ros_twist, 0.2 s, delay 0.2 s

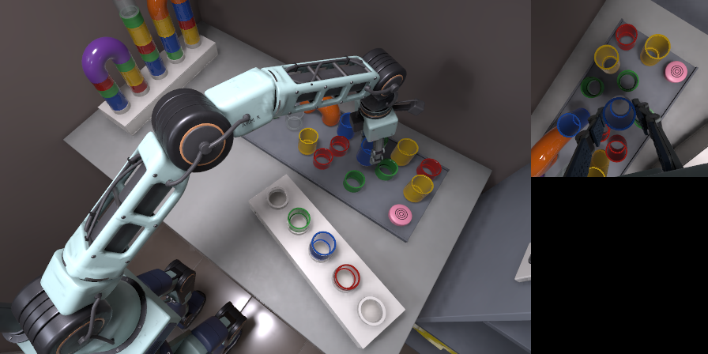R 697 -232 123, 15 -14 -98, -66 -75 1, 53. Base. Camera 223 -290 827, 32 29 -90, 60 -80 -5

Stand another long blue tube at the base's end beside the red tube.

twist: {linear: {x: -0.184, y: -0.117, z: 0.026}, angular: {x: -0.01, y: 0.00, z: -0.15}}
gripper: {position: 0.047}
cmd_vel: {linear: {x: 0.000, y: 0.000}, angular: {z: 0.00}}
